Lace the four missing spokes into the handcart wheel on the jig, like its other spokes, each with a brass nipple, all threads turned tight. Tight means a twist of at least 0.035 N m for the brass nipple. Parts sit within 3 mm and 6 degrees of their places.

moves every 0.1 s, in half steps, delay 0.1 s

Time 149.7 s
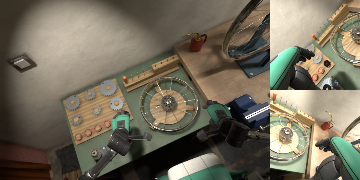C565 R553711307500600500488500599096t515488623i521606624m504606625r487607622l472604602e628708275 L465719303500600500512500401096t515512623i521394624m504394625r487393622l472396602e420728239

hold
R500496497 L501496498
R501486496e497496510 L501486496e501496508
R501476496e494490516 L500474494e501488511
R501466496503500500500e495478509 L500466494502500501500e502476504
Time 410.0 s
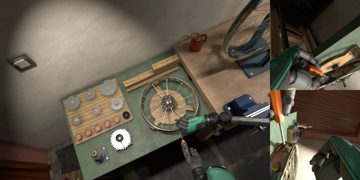C565 R524756317424542550436469429000t521544580i518546624m506544575r490540566l477539560e656723295 L533778290472481594498402479011t515468624i524442625m506442625r490457556l478459551e519757166

L503500500478484571500
L503500500485488551500
L501502496
L502504491501500498500
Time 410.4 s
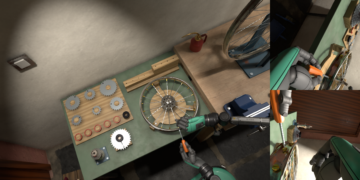C565 R524756317424542550436469429000t521544580i518546624m506544575r490540566l477539560e656723295 L534777290472481594558418501011t515468624i524442625m506442625r490457556l478459551e526759174

L502504489503502490500
L502504491503502487500
L502502494507504480500
L503500497510506467500
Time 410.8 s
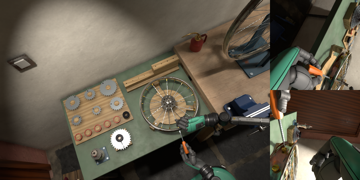C565 R524756317424542550436469429000t521544580i518546624m506544575r490540566l477539560e656723295 L534778288471481594554416500011t515468624i524442625m506442625r490457556l478459551e526759172

L500502500518514439500
L498502499525518416500
L498500499528520406500
L500498500530522404500
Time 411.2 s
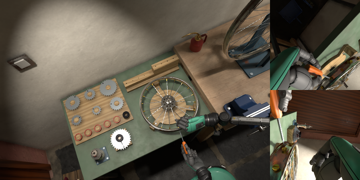C565 R524756317424542550436469429000t521544580i518546624m506544575r490540566l477539560e656723295 L534779288471481594514402485011t515468624i524442625m506442625r490457556l478459551e520757165

L500500500531522403500
L500500500529522401500
L500500500528522403500
L500500500530522404500
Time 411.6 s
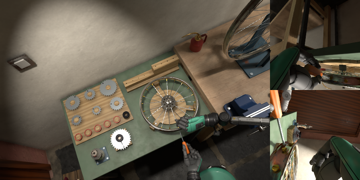C565 R524756317424542550436469429000t521544580i518546624m506544575r490540566l477539560e656723295 L534779288471481594452418469011t515468624i524442625m506442625r490457556l478459551e512752156

L500500500531520403500
L500500500531520403500
L499500502530520404500e509514539
L499500502531520405500
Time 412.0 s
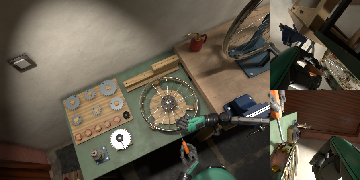C565 R524756317424542550436469429000t521544580i518546624m506544575r490540566l477539560e656723295 L535779288472481594405490470011t515468624i524442625m506442625r490457556l478459551e513753157

L499498502531522405500
L500498500531524405500
L498498499531524405500
L500498500527522410500
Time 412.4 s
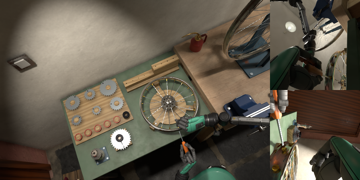C565 R524756317424542550436469429000t521544580i518546624m506544575r490540566l477539560e656723295 L534779288474480594421561491011t515468624i524442625m506442625r490457556l478459551e518757170

L502498501519516438500
L502498501510508469500
L500498503505502488500
hold
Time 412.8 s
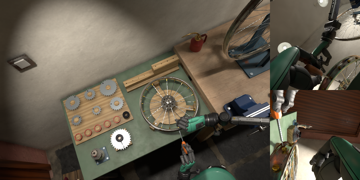C565 R524756317424542550436469429000t521544580i518546624m506544575r490540566l477539560e656723295 L534779288476479595457590509011t515468624i524442625m506442625r490457556l478459551e527759180

hold
hold
L500498503501502498500
L498498506504502498500
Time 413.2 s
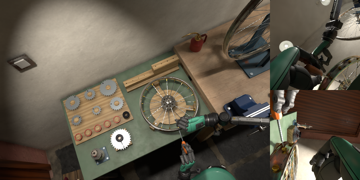C565 R524756317424542550436469429000t521544580i518546624m506544575r490540566l477539560e656723295 L534779288475478594460591510011t515468624i524442625m506442625r490457556l478459551e527759181

L499498504503502500500
L500500503
hold
hold
